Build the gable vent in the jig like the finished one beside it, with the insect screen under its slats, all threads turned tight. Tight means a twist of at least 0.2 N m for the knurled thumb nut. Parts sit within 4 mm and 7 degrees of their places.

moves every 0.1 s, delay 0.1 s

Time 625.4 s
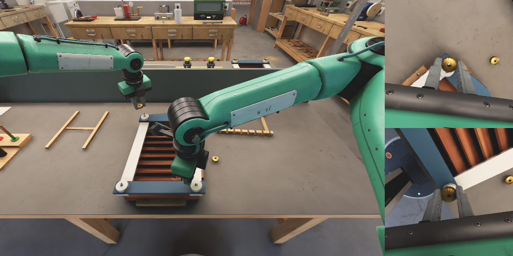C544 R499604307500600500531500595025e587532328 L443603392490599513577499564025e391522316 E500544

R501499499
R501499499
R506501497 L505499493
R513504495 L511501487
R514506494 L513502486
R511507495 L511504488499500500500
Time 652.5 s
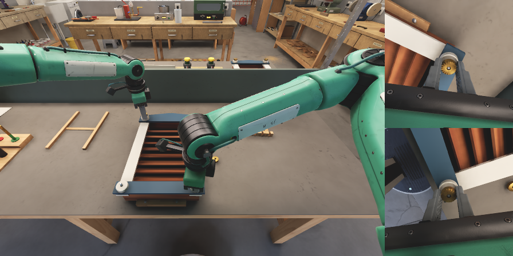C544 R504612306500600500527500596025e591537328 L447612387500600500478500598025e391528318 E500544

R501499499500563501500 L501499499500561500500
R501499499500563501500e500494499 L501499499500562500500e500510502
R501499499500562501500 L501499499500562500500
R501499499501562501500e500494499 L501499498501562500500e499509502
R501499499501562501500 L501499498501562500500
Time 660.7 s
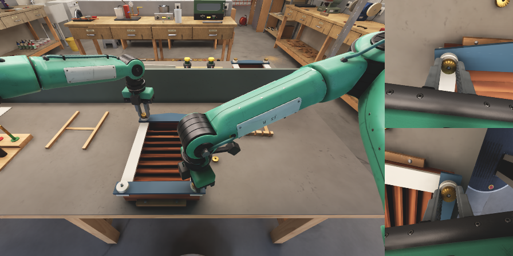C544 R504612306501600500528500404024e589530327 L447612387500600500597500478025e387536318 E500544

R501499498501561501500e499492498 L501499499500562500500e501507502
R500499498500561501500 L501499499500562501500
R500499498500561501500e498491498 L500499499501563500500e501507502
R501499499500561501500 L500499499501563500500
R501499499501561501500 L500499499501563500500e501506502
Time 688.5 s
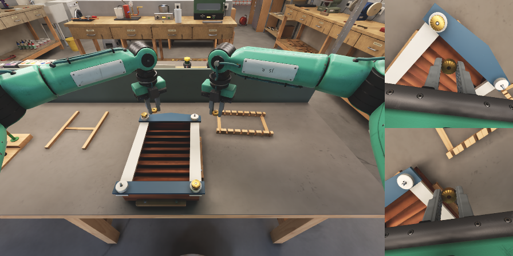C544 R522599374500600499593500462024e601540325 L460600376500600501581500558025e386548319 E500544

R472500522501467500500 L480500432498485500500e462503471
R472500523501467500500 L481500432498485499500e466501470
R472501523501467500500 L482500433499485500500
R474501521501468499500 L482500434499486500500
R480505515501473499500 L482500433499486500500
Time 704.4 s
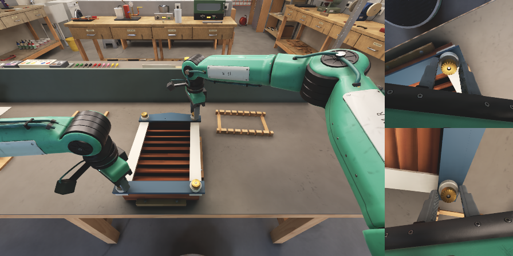C544 R503612387500600500458500591036e577539332 L447611307500600500411500545036e356554292 E500544

R501499498500438499500 L501499499500437501500e500498501
R501499499500437499500 L501499499500438501500
R501499499499438499500 L501498499500438501500
R501499499499438499500 L501499499500437500500e501499500
R501499499500438500500 L501499499500438500500
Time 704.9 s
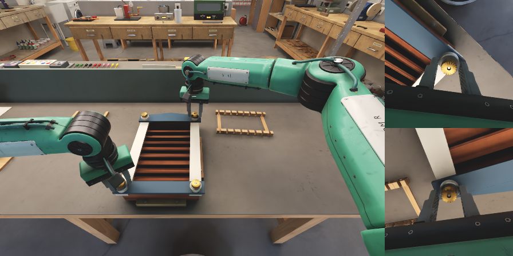C544 R503612386501600500400501502036e577543332 L447611307500600500421500439036e356554292 E500544

R501499499500437500500 L501499499500438501500
R501499499500437499500 L501499499499438501500
R501499499499438499500 L501499499500438501500e502499502
R501499499499438499500 L501499499500437501500
R501499499500438500500 L501499499500437500500
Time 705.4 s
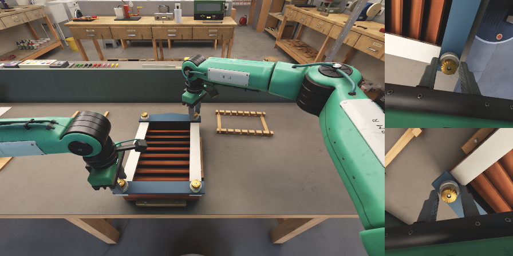C544 R503612387501600500455500411036e578546332 L447612307500600500521500402036e356554292 E500544

R501499499500437500500e499503500 L501499499500438500500e500499501
R501499498499437499500 L501499499500438500500
R501499498499438499500 L501499499500438501500
R501499499500439499500 L501500499500438501500
R501499499500438499500 L501499499500438500500e501498500
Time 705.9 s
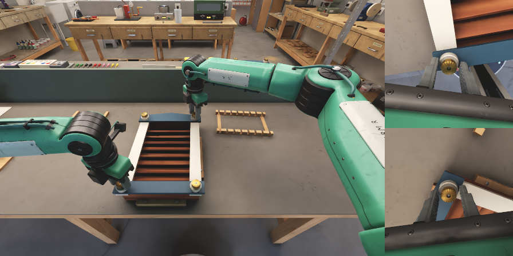C544 R503612386500600500562500421036e578548333 L447611307500600500597500477036e356553292 E500544

R501499499499438499500 L501499499500438500500
R501499499499438499500 L501498499500438500500
R501499499500438500500 L501499499500438500500
R501499499500438500500 L501499499500437500500e501499500
R501499499499438499500 L501499499500438501500
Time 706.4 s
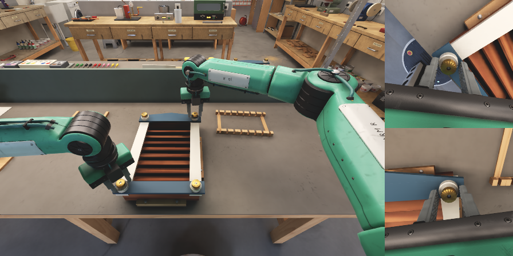C544 R503612387500600500598500521036e579550333 L447611307500600500563500578036e356553292 E500544

R501499499500451499500 L501499499500451501500
R501499499500475499500 L501499499500475500500
R501499498500493500500
R501499498
L501499499500500500500
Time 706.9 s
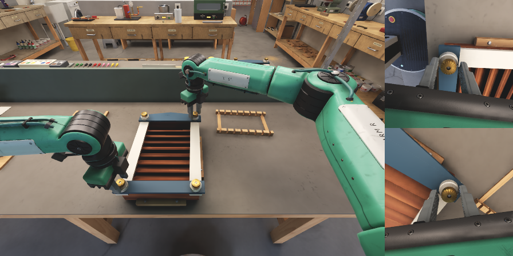C544 R503611386500600500571500570036e579550333 L447611308500600500512500599036e356552292 E500544

R501500499500500500464 L501499499500500500464
hold
R501499499
hold
R501499499500514500500e496497501 L501499499500514500500
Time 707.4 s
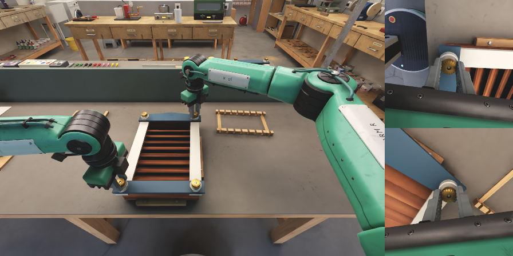C544 R503611387500600500571500570025e579550333 L447611307500600500512500599025e356552292 E500544

R501499499501538500500 L501499499500537500500
R501499499501555501500 L501499499500555500500
R501499499501561501500 L501499499500561500500e500499501
R501499499501562501500 L501499499500562499500
R501499499501562501500 L501499499500562499500
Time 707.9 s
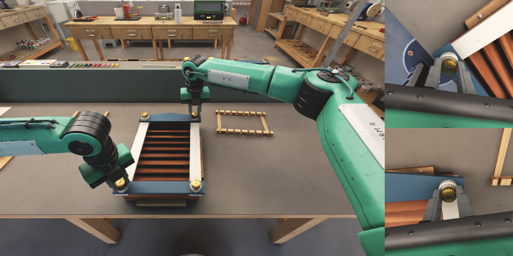C544 R503612387501600500600499498025e579549333 L447611307500600500579500561025e357553292 E500544

R501499499501562501500e498496500 L501499499500563499500
R501499499501562501500 L501499499501562499500
R501499499501563502500 L501499499501562499500e500498499
R501499499501563502500 L501499499500562499500
R501499499501562501500e497495500 L501499499500562500500
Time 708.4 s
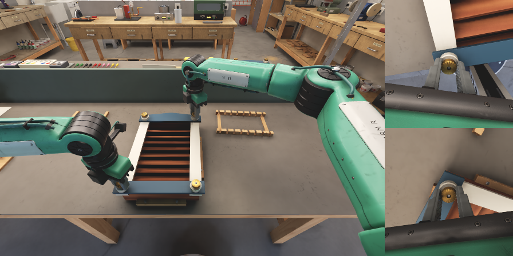C544 R503612387500600500542500409025e578547333 L447611307500600500590500455025e356552292 E500544

R501499499501562501500 L501499499500563500500
R501499499502562501500 L501499499500563499500
R501498499502562501500 L501499499500562499500e500500499
R501498499501563501500 L501499499500562499500
R501498499501563501500 L501499499500563500500
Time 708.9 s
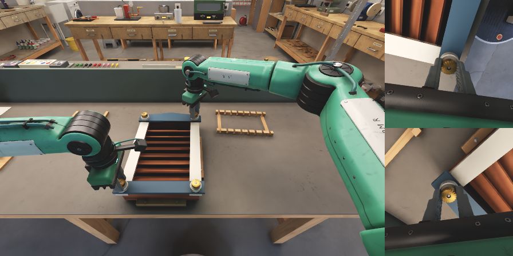C544 R503612387500600500436500423025e578545332 L447611307500600500499500400025e356552292 E500544

R501498499501562500500e496493500 L501499499500563500500e501501501
R501498499501562500500 L501499499500563500500
R501498499501562501500 L501499499500562499500
R501498499501562501500 L501499499500562499500e501499500
R501498499501562501500 L501499499501562499500
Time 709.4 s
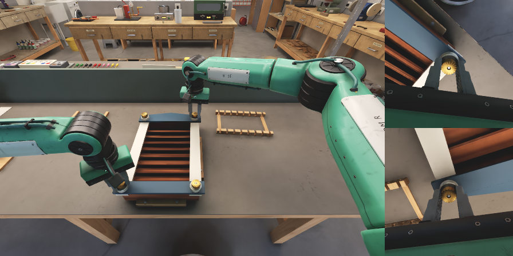C544 R503612387500600500403500524024e577543332 L447611307500600500409500458025e356554292 E500544

R501498499501563501500e495493500 L501499499501562499500
R501498499501563501500 L501499499500562499500
R501498499501562501500 L501500499500562499500
R501498499501562502500 L501499499500563499500e499500499
R501498499501563502500 L501499499500563499500
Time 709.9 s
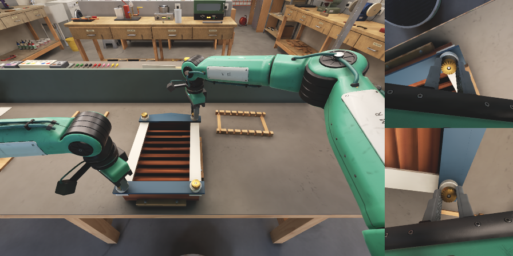C544 R503612387501600500480500598024e576539332 L447612307500600500423500564025e356554292 E500544

R501498499501549501500 L501499499500549499500
R501498499501525500500 L501499499500525500500
L501499499500507500500
hold
hold
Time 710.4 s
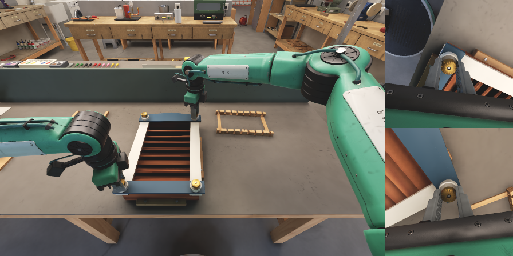C544 R503612386500600500535500594024e576537331 L447611307500600500469500595025e356554292 E500544

R500498499501500500512 L501499499500500500511
hold
R501499499
hold
R502500499500486500500 L501499499500486500500
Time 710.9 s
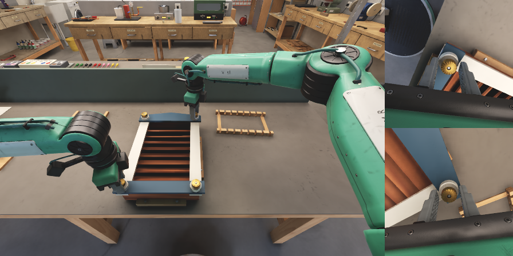C544 R503612387500600500535500594036e576537331 L447611308500600500469500595036e356554292 E500544

R501499499500462500500e499504501 L501499499500462500500e499498501
R501499499499445499500 L501499499500445500500
R501499499499439499500 L501499499500439501500
R501499498500438499500 L501500499500438501500e501499502
R501499499500437499500 L501499499500437500500
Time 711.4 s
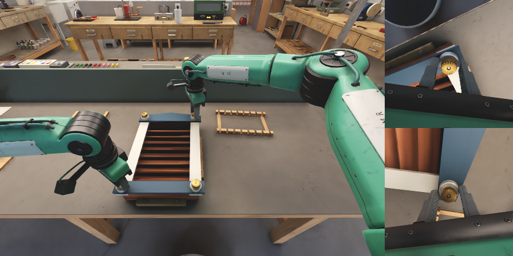C544 R503612387500600500458500591036e576539332 L447611307500600500411500545036e356554292 E500544

R501499499499438499500 L501499499500438500500
R501499499499438499500 L501499498500438501500
R501499498500438500500 L501499499500437501500e501498502
R501500499500438500500 L501499499500438500500
R501499499500437499500 L501499499500438500500
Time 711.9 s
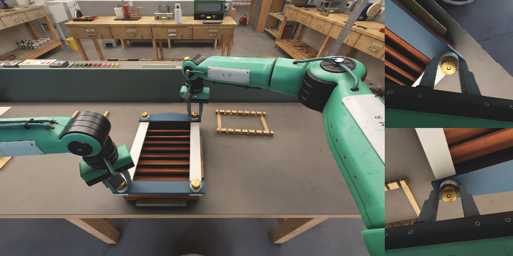C544 R503612386500600500400500502036e578542332 L447611307500600500421500439036e357553292 E500544

R500498499499438499500 L501499499499438500500
R500499498499438499500 L501499499499438501500e500500502
R501500499499438499500 L501499499500438501500
R502499499500438500500 L501499499500438501500e501498501
R502499499500438500500 L501499499500438500500
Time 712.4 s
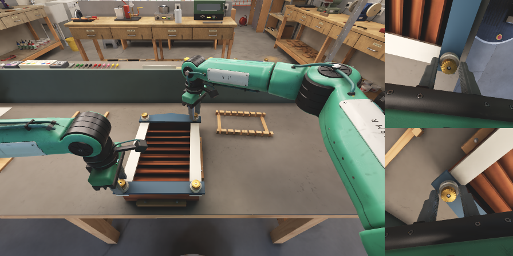C544 R503613387501600500456500410036e578546332 L447612307500600500521500402036e356554292 E500544

R501498499500438499500 L501498499500438500500
R500499499499438499500 L501499499500438501500e501500502
R500500498499438499500 L501499499500437501500
R501499499499438499500 L501499499500438500500
R502499499500437499500 L501499499500438500500e501500500
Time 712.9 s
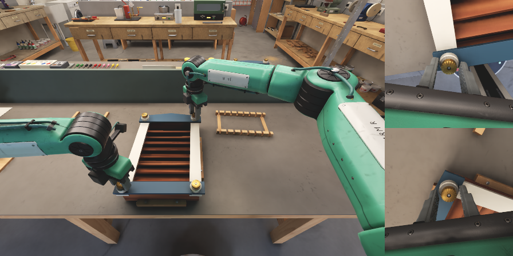C544 R503613386500600500561500421036e578549333 L447612308500600500597500477036e356554292 E500544

R501498499500438500500 L501499499500438500500
R501499498499438500500 L501499499500437500500
R501499499499438499500 L501499499500437500500e501497500
R501499499500437499500e497503501 L501499499500438501500
R501499499500437499500 L501499499500438501500
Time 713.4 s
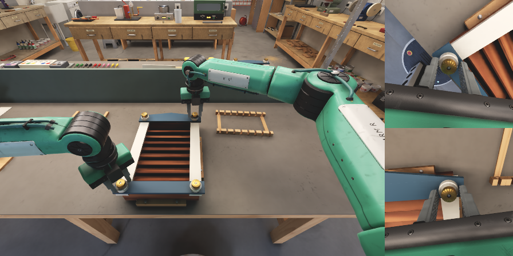C544 R503612387500600500598500521036e579550333 L447611308500600501563500578036e356553292 E500544

R502499499500451499500 L501499499500451500500
R501500498500475499500 L501499499500474500500
R501499499500493500500 L501499499
hold
hold
